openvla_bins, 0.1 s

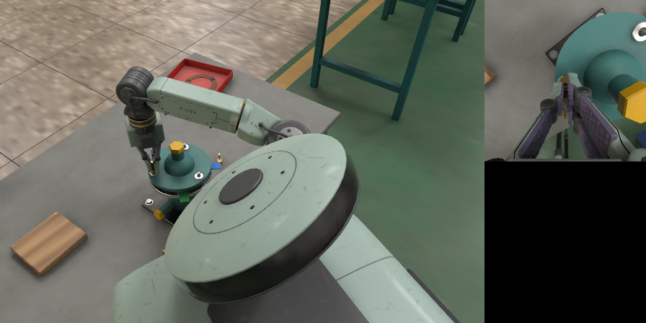R -235 8 1147, 1 71 71, 95 -21 21, 4. Base. Camera 1004, 0 -70 -71

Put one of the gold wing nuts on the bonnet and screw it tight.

128 128 128 128 128 128 0 128 128 128
